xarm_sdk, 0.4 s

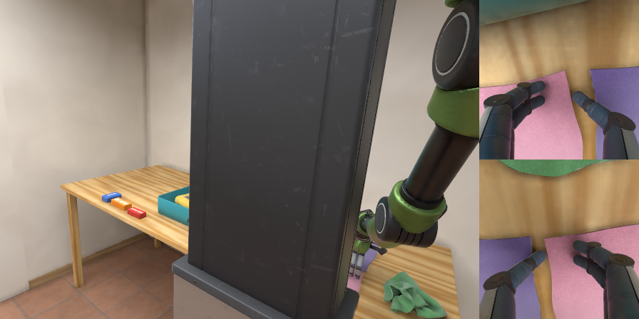R 595 -41 18, -4 0 -100, -100 0 4, 39, tips 0 -28 145, 12 28 147, -12 27 146. L 595 184 18, -3 1 -100, 96 -28 -3, 39, tips 0 28 145, 12 -28 146, -12 -27 146. Base. Camera -430 -157 636, 81 54 -23, 56 -82 6
right.set_servo_cartesian([595.2, -40.6, 17.8, 177.9, 0.0, -90.2])
right.set_gripper_position(260)
right.move_thumb(0.0, -28.0, 145.4)
right.move_index(11.5, 27.8, 146.5)
right.move_middle(-11.5, 27.5, 146.5)
left.set_servo_cartesian([594.8, 183.5, 17.5, -178.1, -0.1, 73.9])
left.set_gripper_position(261)
left.move_thumb(0.0, 28.3, 145.1)
left.move_index(11.5, -27.8, 146.5)
left.move_middle(-11.5, -27.4, 146.2)
base.move(0.0, 0.0, 0.0)

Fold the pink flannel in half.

right.set_servo_cartesian([589.2, -40.8, 13.0, 177.9, 0.0, -90.3])
right.set_gripper_position(78)
right.move_thumb(0.0, -9.8, 139.4)
right.move_index(11.5, 13.8, 142.5)
right.move_middle(-11.5, 13.5, 142.5)
left.set_servo_cartesian([589.5, 185.3, 13.5, -178.1, -0.1, 73.9])
left.set_gripper_position(190)
left.move_thumb(0.0, 23.8, 144.9)
left.move_index(11.5, -22.5, 146.4)
left.move_middle(-11.5, -23.2, 146.1)
base.move(0.1, 0.2, 0.0)
